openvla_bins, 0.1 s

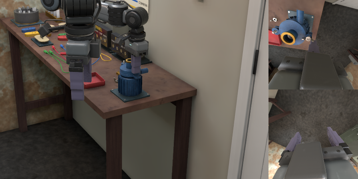R -126 -9 1077, -1 91 42, -8 42 -90, 94. L 6 -76 1740, -2 91 42, 50 37 -78, 0. Base. Camera 1622, 1 -91 -42

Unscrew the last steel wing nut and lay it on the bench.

128 128 128 128 128 128 255 137 126 133 128 128 128 0 128 128 128
